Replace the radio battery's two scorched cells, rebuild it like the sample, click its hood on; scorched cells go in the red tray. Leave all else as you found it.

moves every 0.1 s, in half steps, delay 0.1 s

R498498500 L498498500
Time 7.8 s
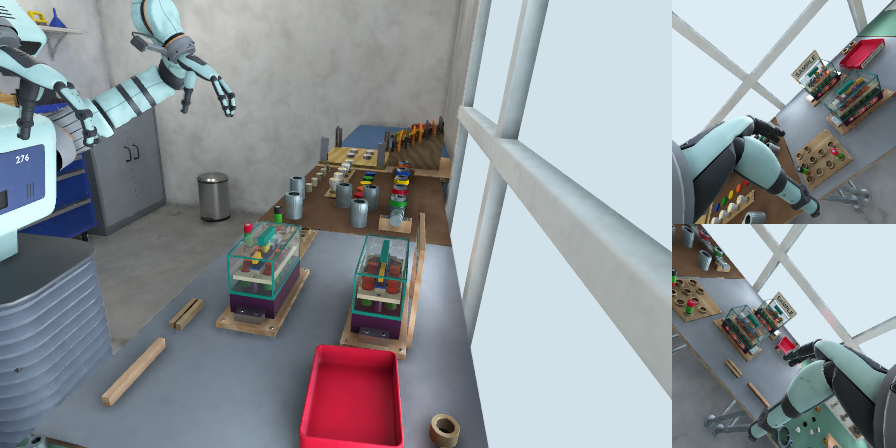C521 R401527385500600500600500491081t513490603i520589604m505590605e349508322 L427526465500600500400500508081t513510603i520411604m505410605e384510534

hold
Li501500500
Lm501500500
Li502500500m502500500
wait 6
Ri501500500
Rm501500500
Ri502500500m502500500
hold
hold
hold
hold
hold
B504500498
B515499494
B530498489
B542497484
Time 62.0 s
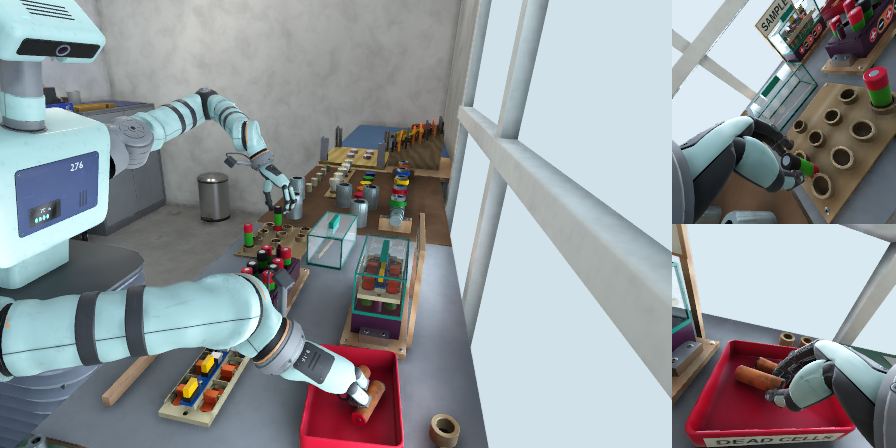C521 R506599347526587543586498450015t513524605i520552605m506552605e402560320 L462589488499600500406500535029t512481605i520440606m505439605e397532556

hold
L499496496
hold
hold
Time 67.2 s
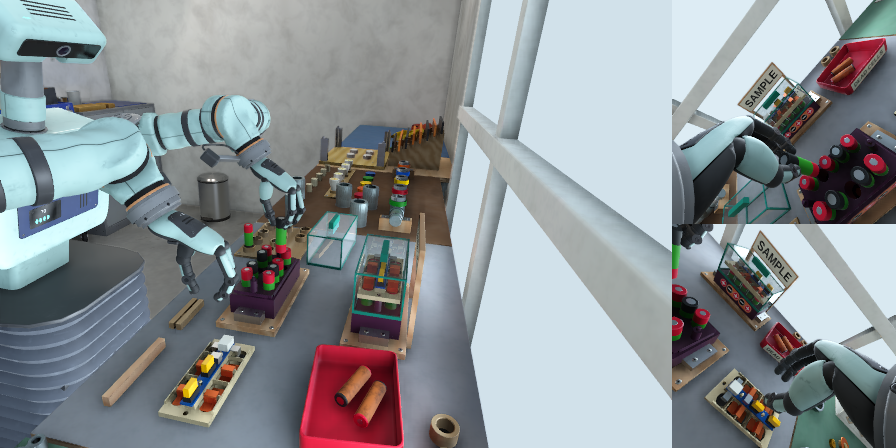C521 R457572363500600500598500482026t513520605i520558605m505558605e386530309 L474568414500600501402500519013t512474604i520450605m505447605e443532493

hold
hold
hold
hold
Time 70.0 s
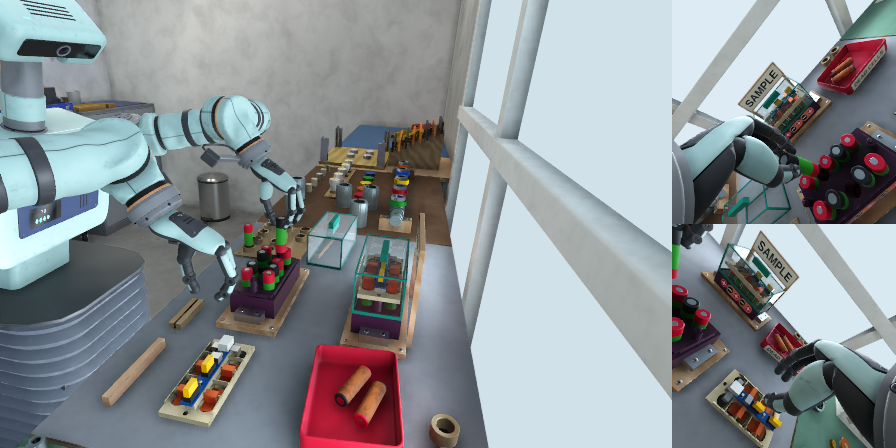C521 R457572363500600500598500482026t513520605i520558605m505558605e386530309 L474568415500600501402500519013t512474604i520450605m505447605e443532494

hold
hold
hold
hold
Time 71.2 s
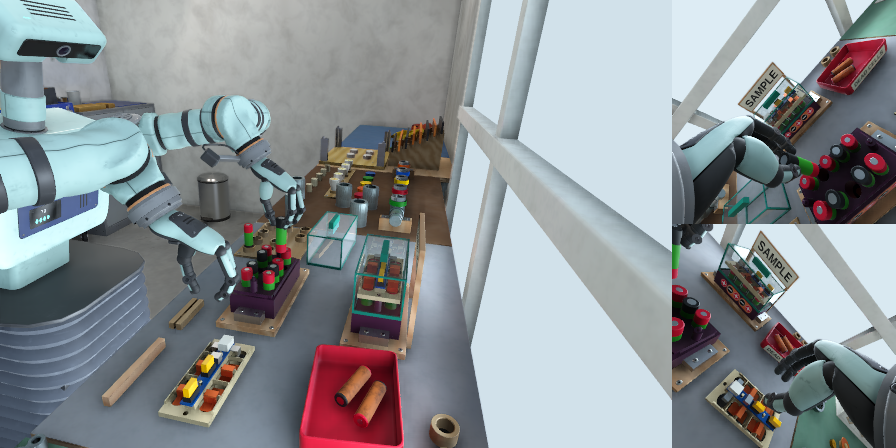C521 R457572363500600500598500482026t513520605i520558605m505558605e386530309 L474568415500600501402500519013t512474604i520450605m505447605e443532494

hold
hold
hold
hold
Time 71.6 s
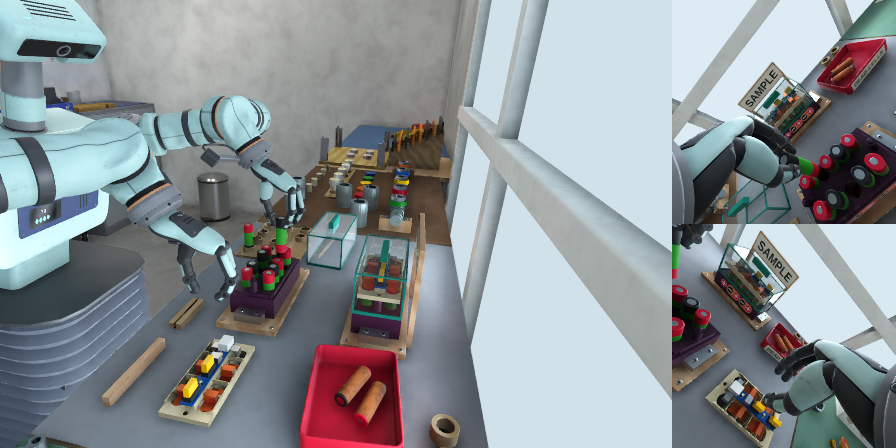C521 R457572363500600500598500482026t513520605i520558605m505558605e386530309 L474568415500600501402500519013t512474604i520450605m505447605e443532494

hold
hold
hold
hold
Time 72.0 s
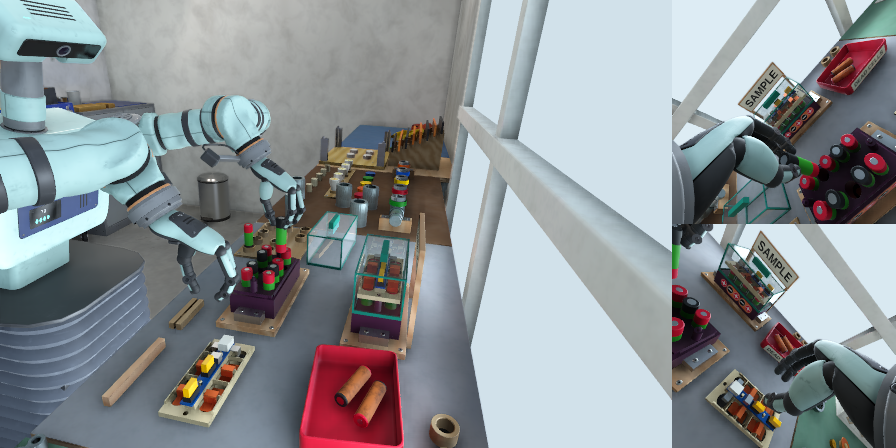C521 R457572363500600500598500482026t513520605i520558605m505558605e386530309 L474568415500600501402500519013t512474604i520450605m505447605e443532494

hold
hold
L499508502504500499500
L499522502508500498500
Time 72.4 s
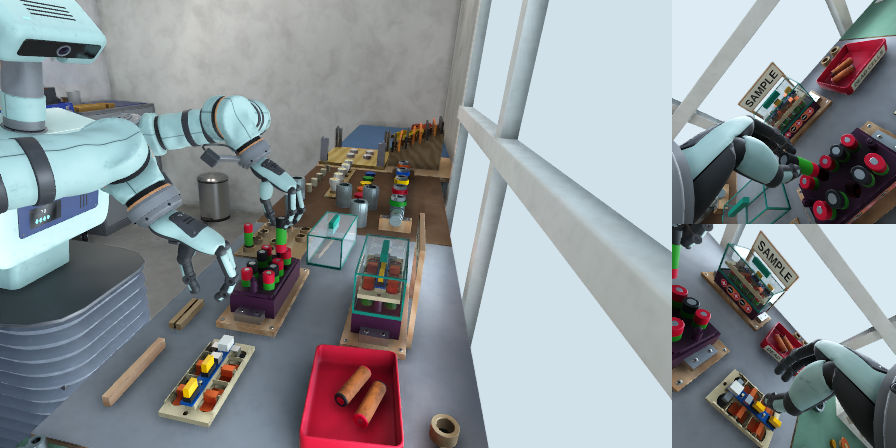C521 R457572363500600500598500482026t513520605i520558605m505558605e386530309 L474568415500600501402500519013t512474604i520450605m505447605e443532494

L498532500506500499500
L498536500
L499530502
L497522503
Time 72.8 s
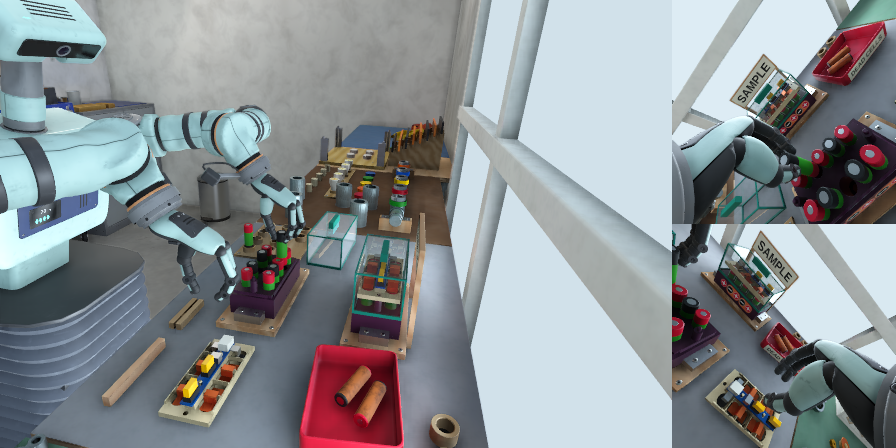C521 R457572363500600500598500482026t513520605i520558605m505558605e386530309 L474576415501600505402500519013t512474604i520450605m505447605e444535492

L497522503
L499526502
L498528500
L498530500
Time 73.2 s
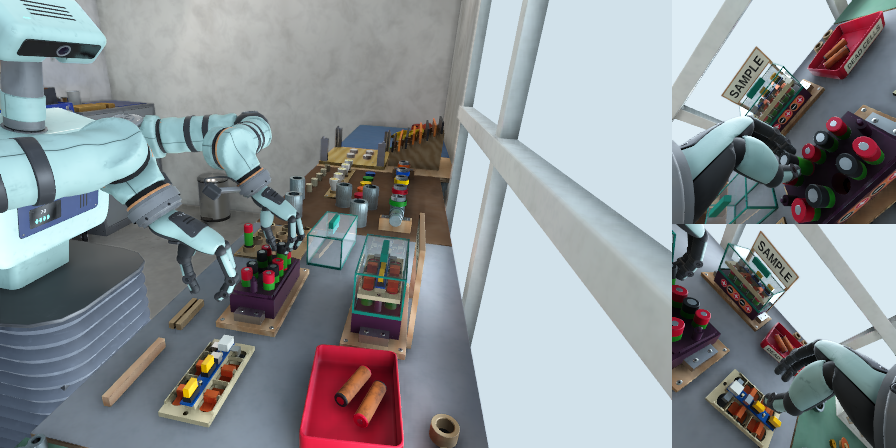C521 R457572363500600500598500482026t513520605i520558605m505558605e386530309 L474582415501600505402500519013t512474604i520450605m505447605e444539493

L499524502
L499514502
hold
hold
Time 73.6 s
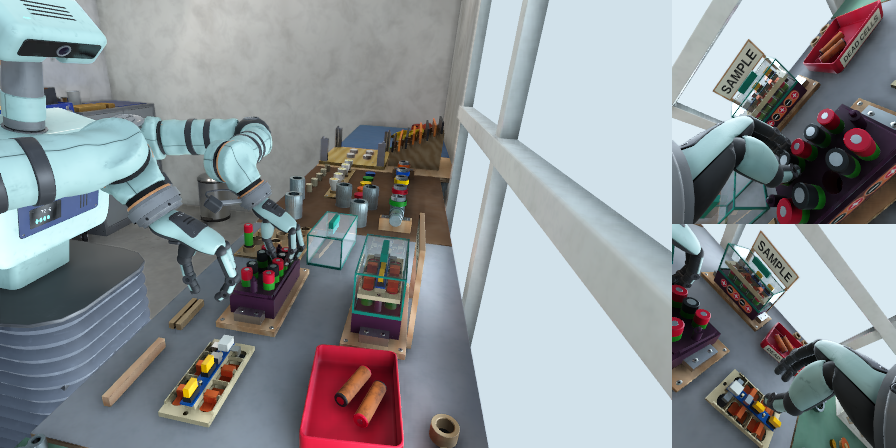C521 R457572363500600500598500482026t513520605i520558605m505558605e386530309 L475586415501600505402500519013t512474604i520450605m505447605e444542493

hold
hold
hold
hold
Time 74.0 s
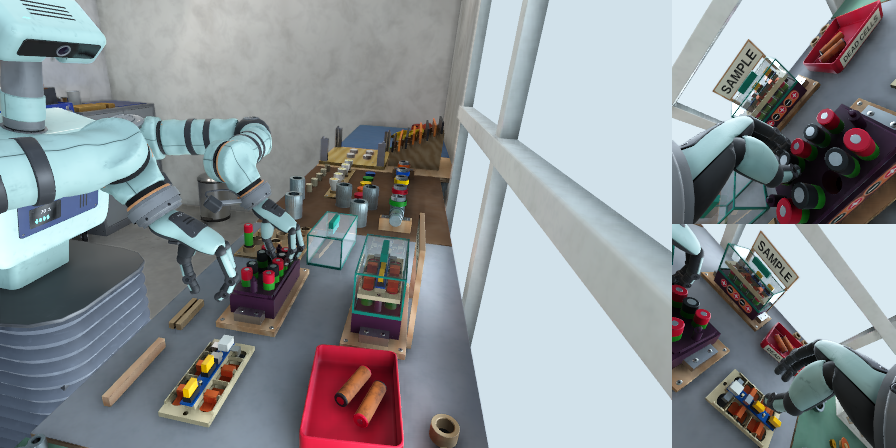C521 R457572363500600500598500482026t513520605i520558605m505558605e386530309 L475586415501600505402500519013t512474604i520450605m505447605e444543493

hold
hold
hold
hold
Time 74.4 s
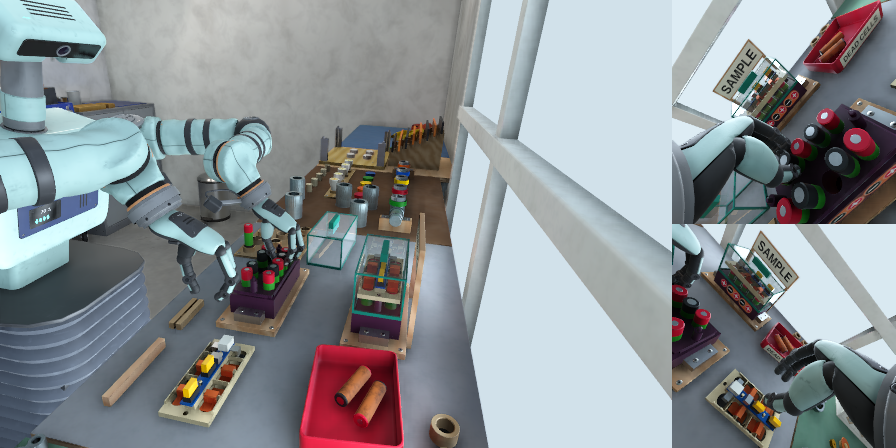C521 R457572363500600500598500482026t513520605i520558605m505558605e386530309 L475586415501600505402500519013t512474604i520450605m505447605e444543493

hold
hold
hold
hold
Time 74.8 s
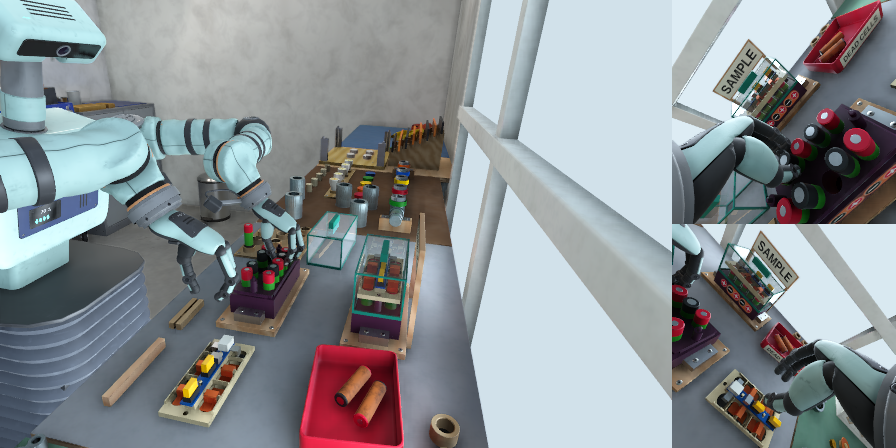C521 R457572363500600500598500482026t513520605i520558605m505558605e386530309 L475586415501600505402500519013t512474604i520450605m505447605e444543493

hold
hold
hold
hold
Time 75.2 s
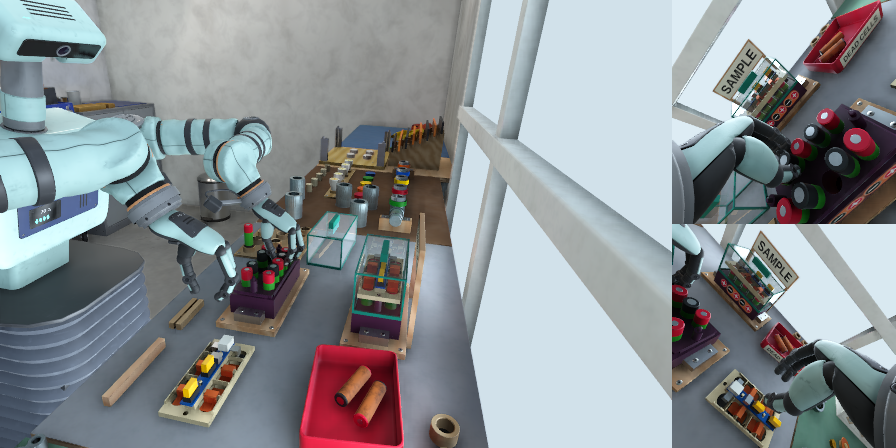C521 R457572363500600500598500482026t513520605i520558605m505558605e386530309 L475586415501600505402500519013t512474604i520450605m505447605e444543493

hold
Lt502485495i498507498
hold
hold
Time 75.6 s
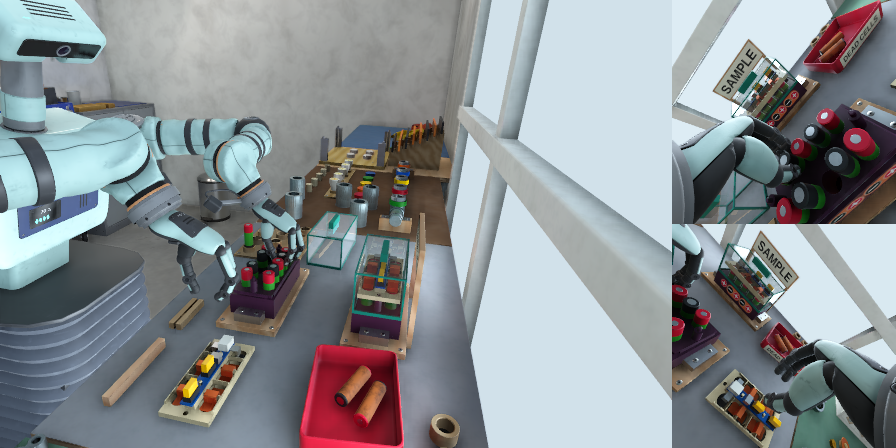C521 R457572363500600500598500482026t513520605i520558605m505558605e386530309 L475586415501600505402500519013t512474604i520450605m505447605e444543493

hold
hold
Lt501491498i499504499m500504499
Lt500498500i500501500m500501500
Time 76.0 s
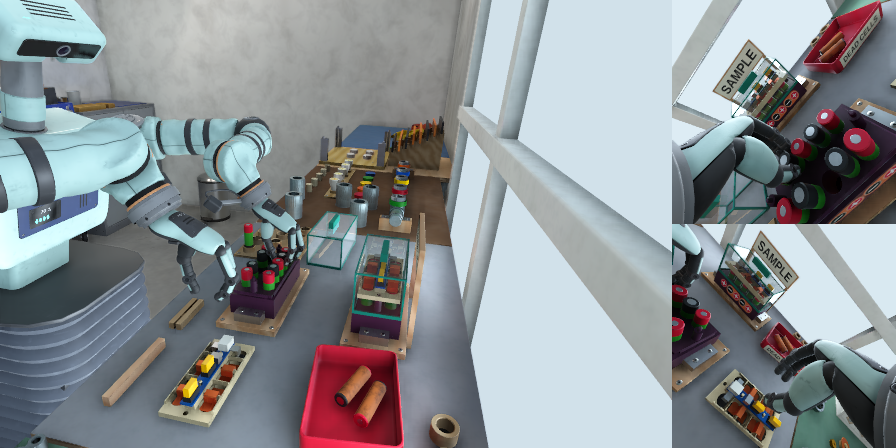C521 R457572363500600500598500482026t513520605i520558605m505558605e386530309 L475586415501600505402500519013t512474604i520450605m505447605e444543493

Lt500501500i500499500m500499500
L499494502t500501500i500498500m500498500
L497478503t500502500i500498500m500498500
L495458505t500502500i500497500m500498500
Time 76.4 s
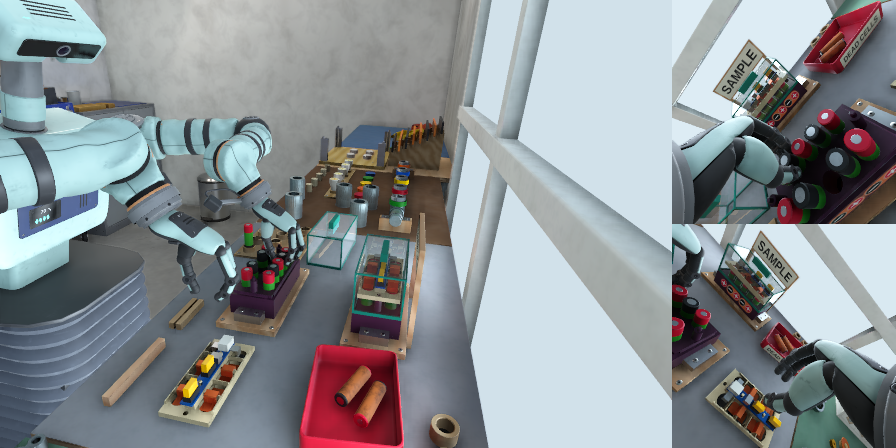C521 R457572363500600500598500482026t513520605i520558605m505558605e386530309 L475586415501600505402500519017t512476605i520448606m505445605e444542493

L489448515500508500500t500504500i500494500m500496500
L480450529500520500500m500497500
L472466546498528500500t501502500e492506561
L468482555498534500500e487520575
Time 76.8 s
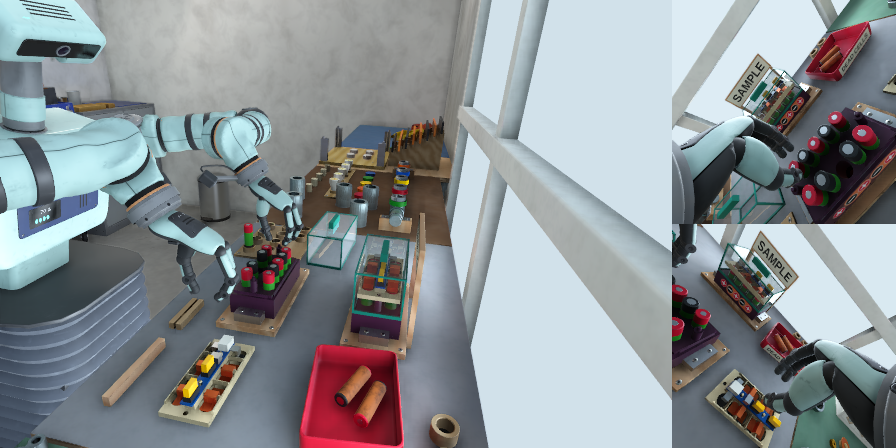C521 R457572363500600500598500482026t513520605i520558605m505558605e386530309 L472576419501600504404500529025t512479605i520443606m505442605e443537497

L466490557499536502500e481522578
L464490558499538502500
L461494561499538502500
L458498565499536502500
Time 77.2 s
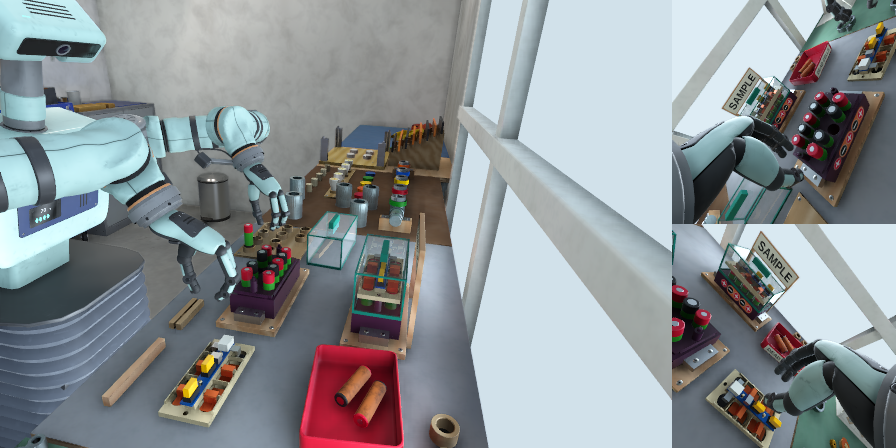C521 R457572363500600500598500482026t513520605i520558605m505558605e386530309 L464574431502600502416500554025t513479605i520442606m505441605e439541515

L455500570499536502500
L454504575499538502500
L454506575499538502500
L457512570499536502500
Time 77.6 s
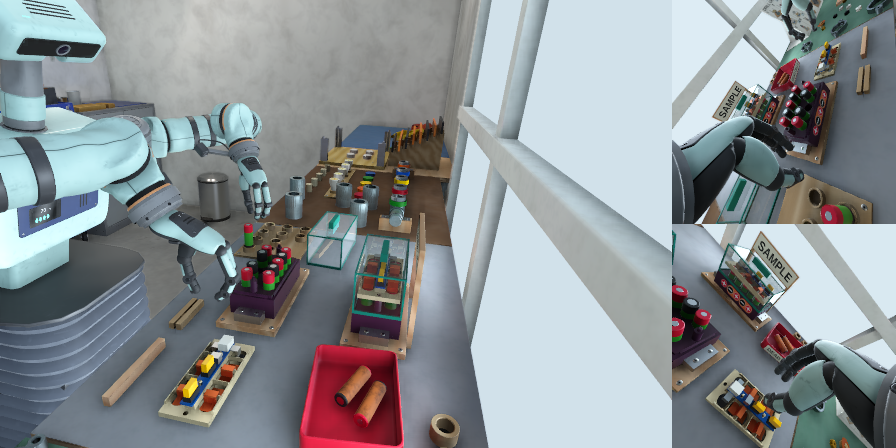C521 R457572363500600500598500482026t513520605i520558605m505558605e386530309 L455575447502600500434501575025t513479605i520442606m505441605e429544534

L469522550500528502500
L480530529500520502500
L491526514501512504500
L497516505500506502500
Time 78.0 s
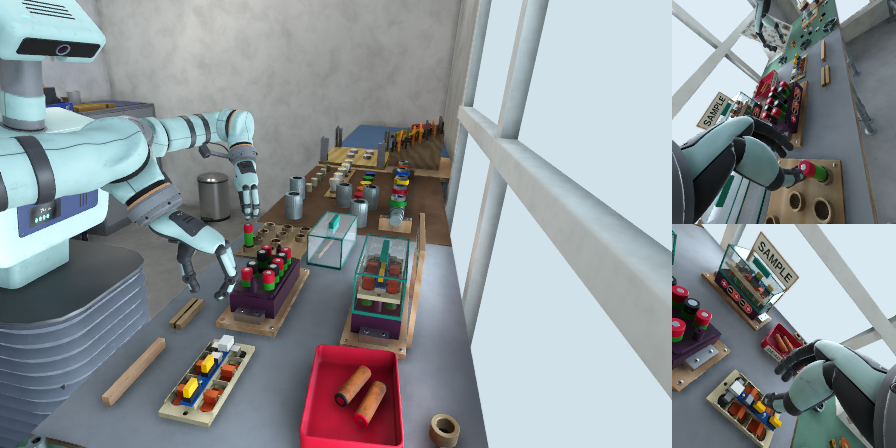C521 R457572364500600500598500482026t513520605i520558605m505558605e386530309 L449580456501600500449501586025t513479605i520442606m505441605e417545546

hold
hold
hold
L498498499
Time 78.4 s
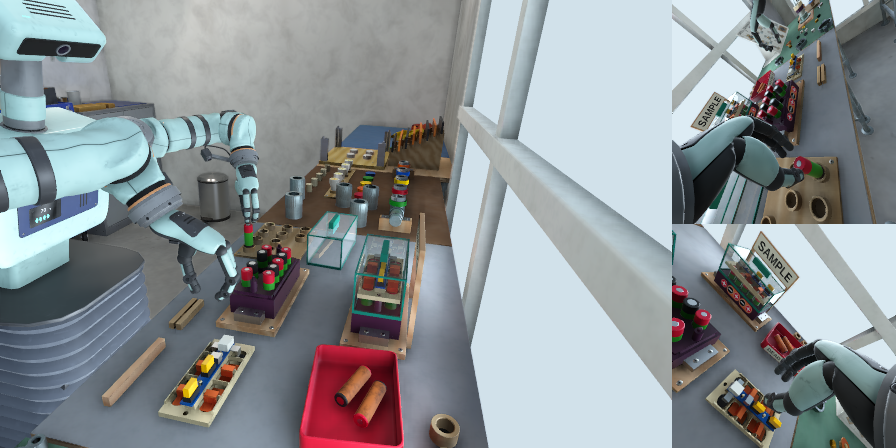C521 R457572364500600500598500482026t513520605i520558605m505558605e386530309 L449582456500600500451500587025t513479605i520442606m505441605e416546547

hold
hold
hold
hold
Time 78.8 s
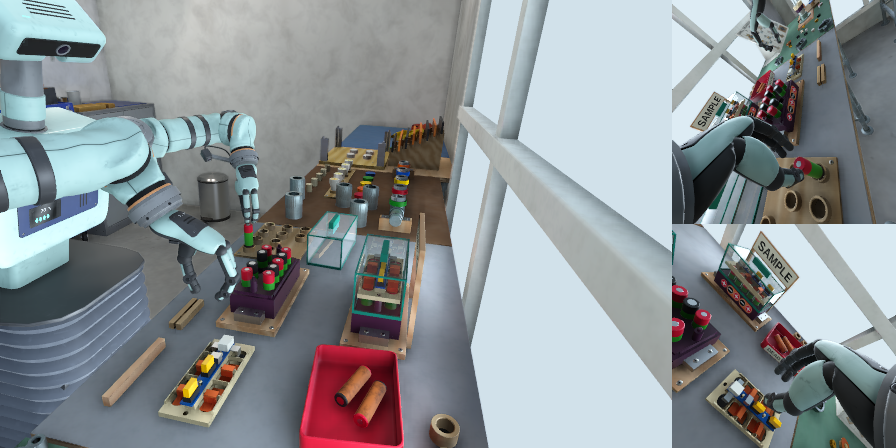C521 R457572363500600500598500482026t513520605i520558605m505558605e386530309 L449582456500600500451500587025t513479605i520442606m505441605e416546547

hold
hold
hold
hold
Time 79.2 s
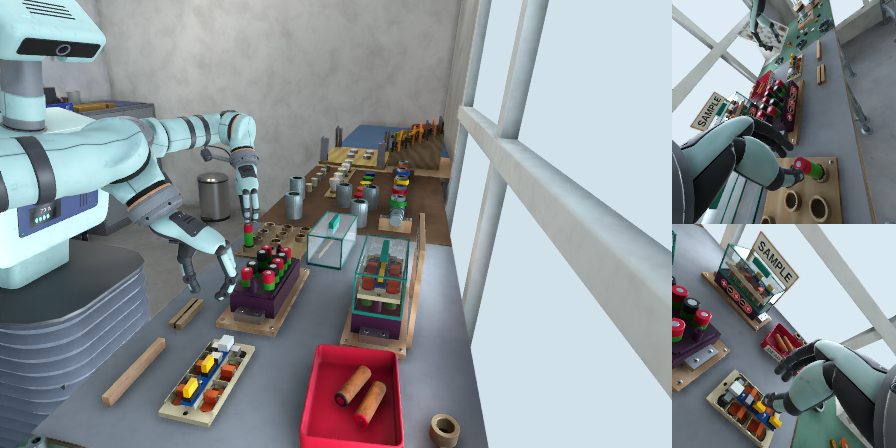C521 R457572364500600500598500482026t513520605i520558605m505558605e386530309 L449582456500600500451500587025t513479605i520442606m505441605e416546547

hold
hold
hold
hold
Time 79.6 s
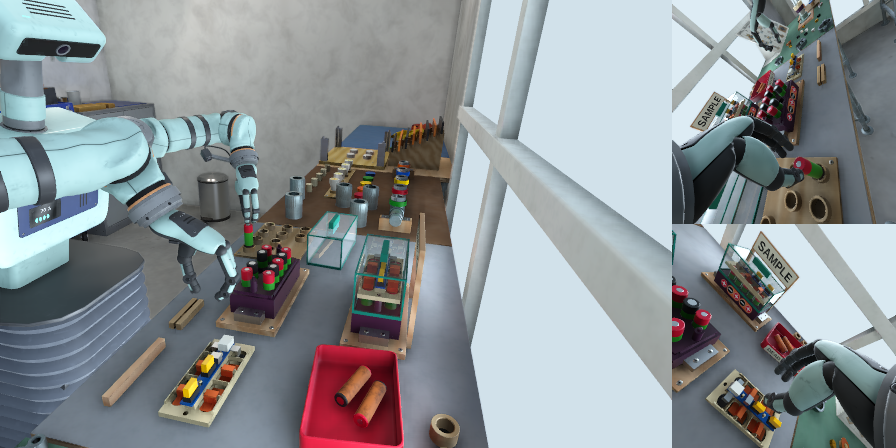C521 R457572363500600500598500482026t513520605i520558605m505558605e386530309 L449582456500600500451500587025t513479605i520442606m505441605e416546547

hold
hold
hold
hold
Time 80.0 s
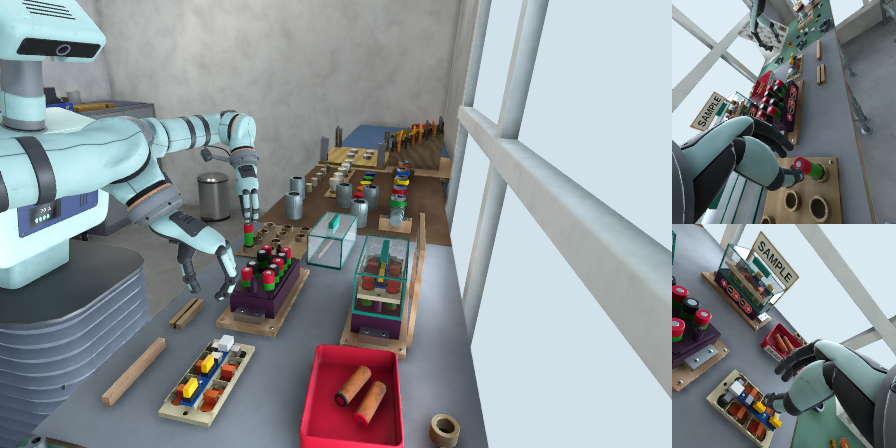C521 R457572363500600500598500482026t513520605i520558605m505558605e386530309 L449582456500600500451500587025t513479605i520442606m505441605e416546547

hold
L500508498t500501500i500499500
L501518494t500503500i500498500m500498500
L501522496
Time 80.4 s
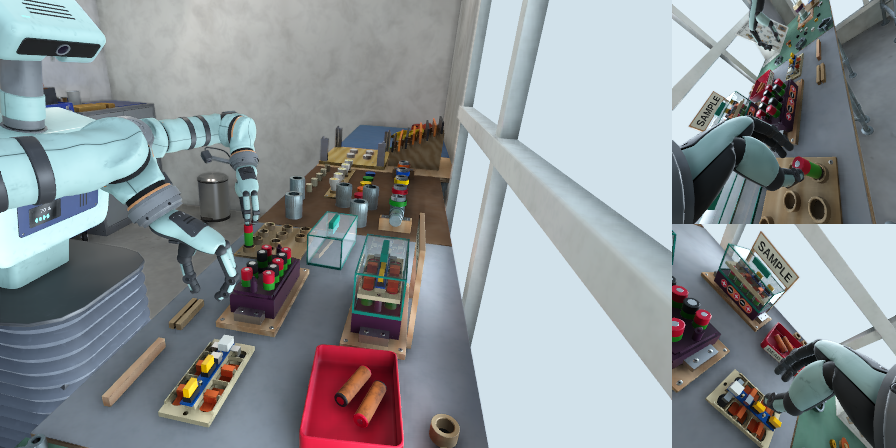C521 R457572363500600500598500482026t513520605i520558605m505558605e386530309 L449584456500600500451500587026t513480605i520441606m505441605e416546547

L500520498
L498516500
L498510500
L498504500
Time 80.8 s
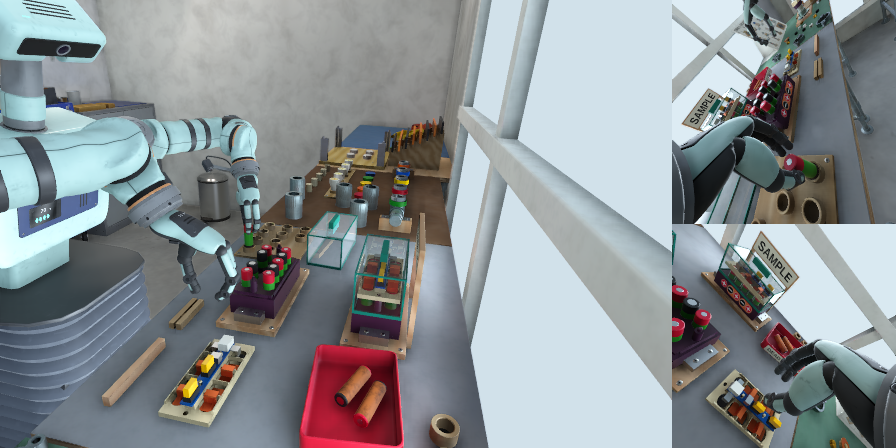C521 R457572364500600500598500482026t513520605i520558605m505558605e386530309 L450588456500600500451500587030t513482605i520440606m505439606e417549546

hold
L498498500
hold
hold
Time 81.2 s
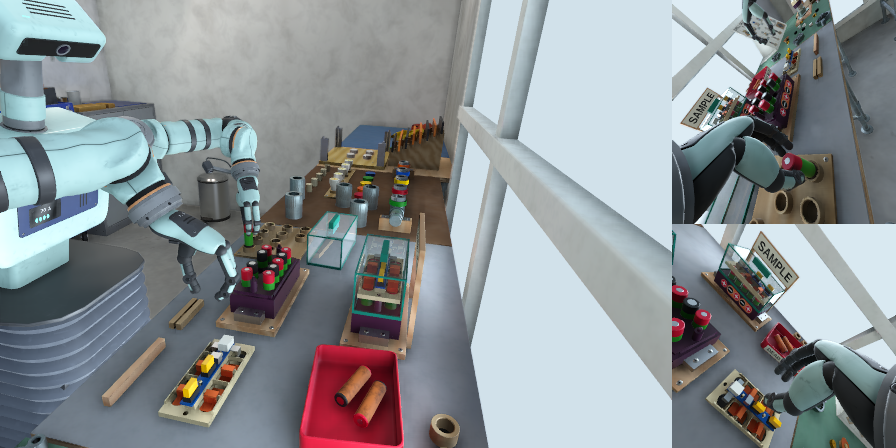C521 R457572363500600500598500482026t513520605i520558605m505558605e386530309 L450589456500600500451500587030t513482605i520440606m505439606e417550546

hold
hold
L498498499
L497498497
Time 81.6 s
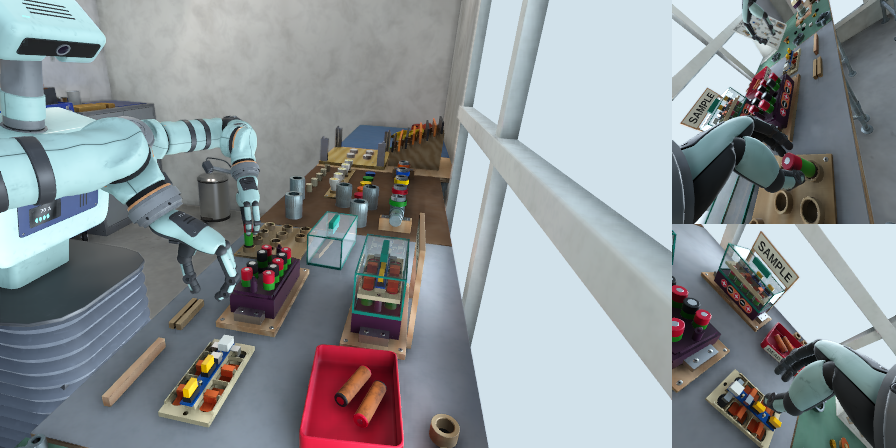C521 R457572363500600500598500482026t513520605i520558605m505558605e386530309 L450589456500600500451500587030t513482605i520440606m505439606e417550546

hold
hold
L498496500
hold
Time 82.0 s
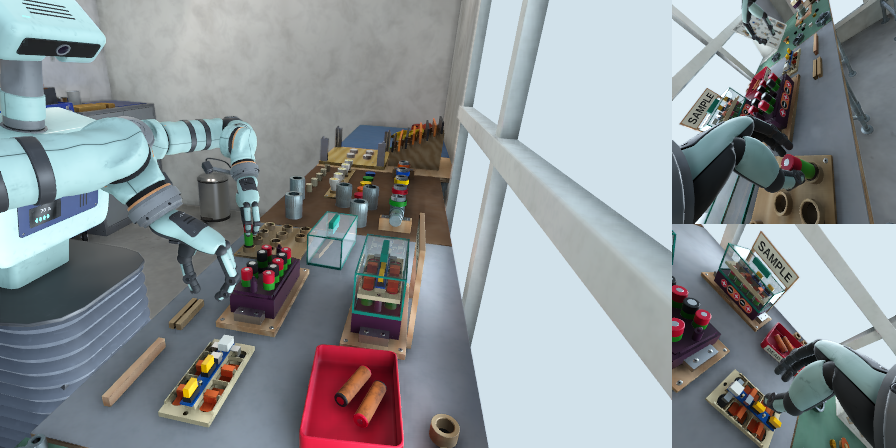C521 R457572363500600500598500482026t513520605i520558605m505558605e386530309 L450589455500600500451500587030t513482605i520440606m505439606e417550546

hold
hold
hold
hold
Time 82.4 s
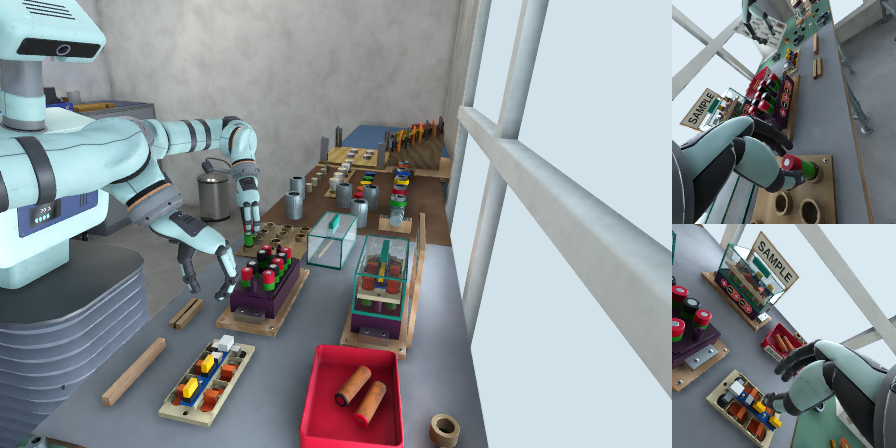C521 R457572363500600500598500482026t513520605i520558605m505558605e386530309 L450589455500600500451500587030t513482605i520440606m505439606e417550546

hold
hold
hold
hold
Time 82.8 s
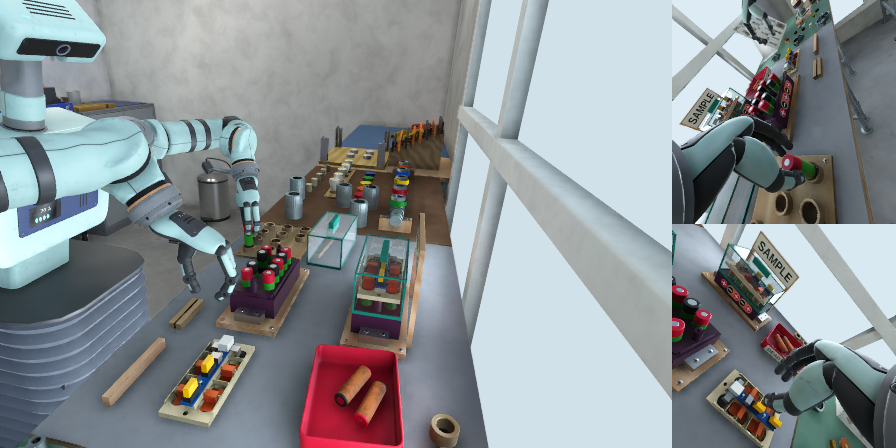C521 R457572363500600500598500482026t513520605i520558605m505558605e386530309 L450589455500600500451500587030t513482605i520440606m505439606e417550546

hold
hold
hold
hold
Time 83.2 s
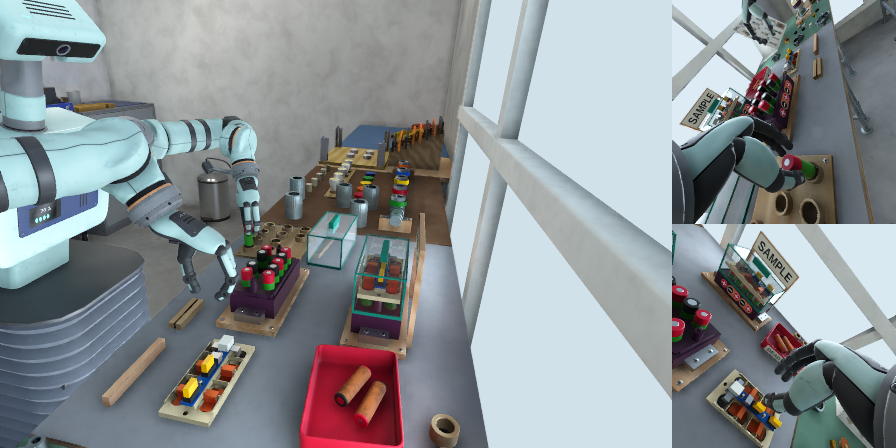C521 R457572363500600500598500482026t513520605i520558605m505558605e386530309 L450589455500600500451500587030t513482605i520440606m505439606e417550546

hold
L497498503t500494500i500506500m500504500
L495498505t500493500i500507500m500506500
Li500507500
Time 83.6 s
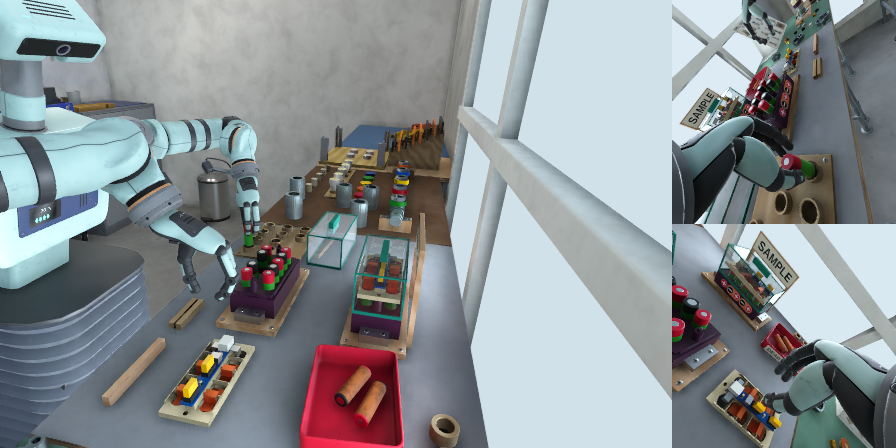C521 R457572363500600500598500482026t513520605i520558605m505558605e386530309 L449589456500600500451500587026t513480605i520442606m505441606e417550546

Lt500494500i500507500m500506500
Lt500495500i500507500m500506500
Lt500500499i500502499m500506499
Lt500495499i499504499m500501499
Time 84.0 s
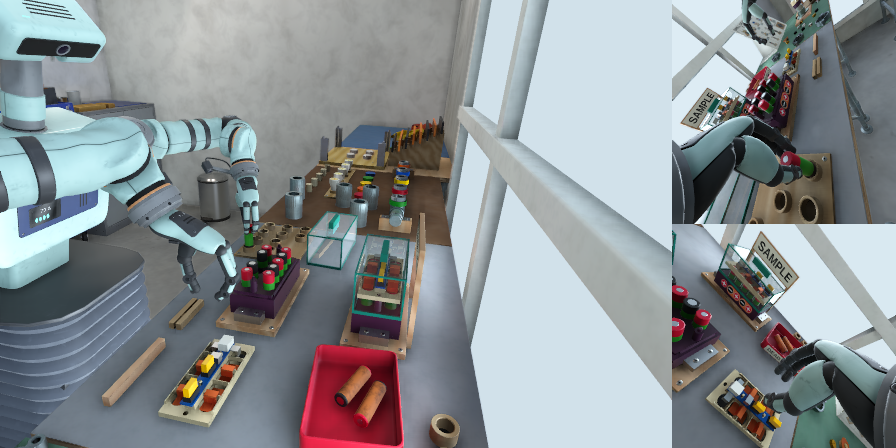C521 R457572363500600500598500482026t513520605i520558605m505558605e386530309 L449589456500600500451500587015t512476605i521449606m505448606e417550547

Lt501489497i499505498m500502498
Lt502483495i499507498m500504498
L498496500t502483494i499509497m500506497
Lt502484495i498509497
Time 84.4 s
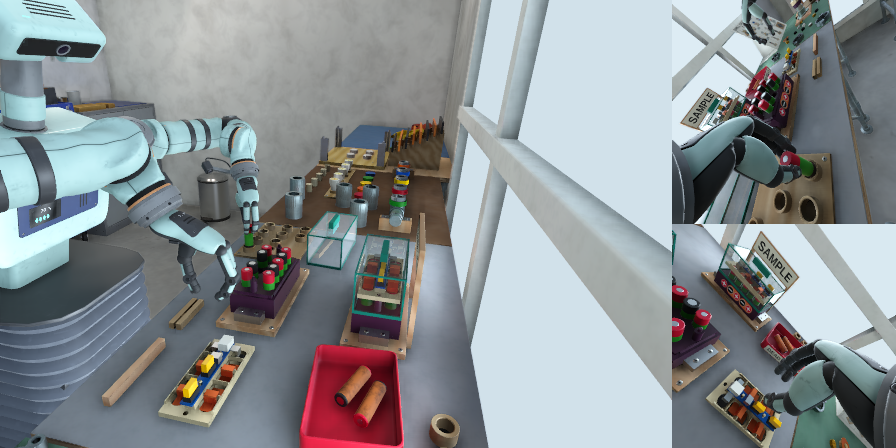C521 R457572364500600500598500482026t513520605i520558605m505558605e386530309 L449589456500600500451500587013t512474605i521449606m505448605e417550547

hold
L498488500
L498478500
L498470500
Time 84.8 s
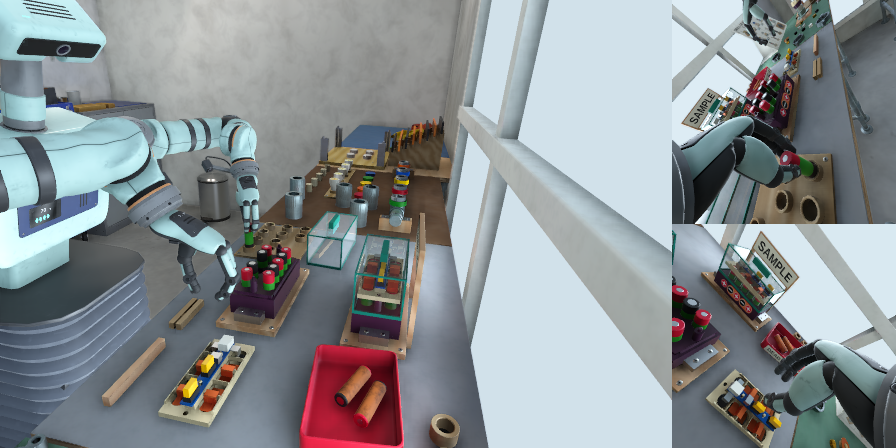C521 R457572364500600500598500482026t513520605i520558605m505558605e386530309 L449588456500600500451500587013t512474604i520449606m505448605e417549547

L498462500
L501446494500496502500
L504434483500490502500
L507440470500478500500
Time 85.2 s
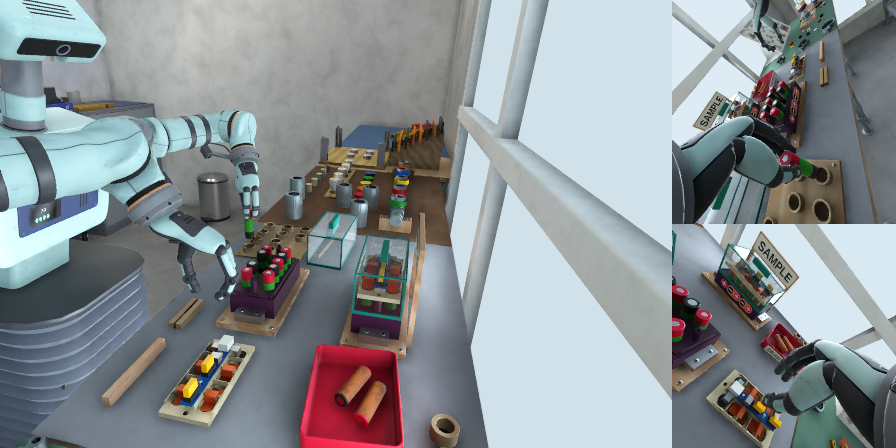C521 R457572364500600500598500482026t513520605i520558605m505558605e386530309 L450578455499600500449499586013t512474604i520449606m505448605e417545546

L511450458500470498500
L513456452500466498500
L514462447500466500500
L514470445500464500500
